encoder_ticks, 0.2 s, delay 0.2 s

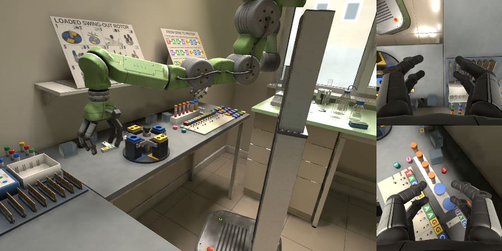R joints 48 -21 77 38 80 -118 39, 464 -387 170, 44 46 -77, 72 -70 0, 47, tips 19 -32 146, 18 31 146, -18 31 146, -18 -32 147. L joints 42 11 61 28 44 -126 -106, 462 538 186, -1 0 -100, 31 95 0, 63, tips 18 39 146, 18 -40 146, -18 -40 147, -18 39 146. Torso joints 813. Base. Camera -12 1083 527, 31 -88 -35, -93 -35 7
2599,1814,2921,2482,2953,705,2492,47,19,-32,146,18,31,146,-18,31,146,-18,-32,147,2523,2176,2745,2367,2548,620,843,63,18,39,146,18,-40,146,-18,-40,147,-18,39,146,813,0,0,2048

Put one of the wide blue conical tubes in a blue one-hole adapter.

2586,1821,2897,2483,2941,735,2476,47,19,-31,147,18,31,146,-18,31,146,-18,-31,147,2522,2177,2744,2367,2548,620,843,63,18,39,146,18,-40,146,-18,-39,147,-18,40,146,812,0,0,2048
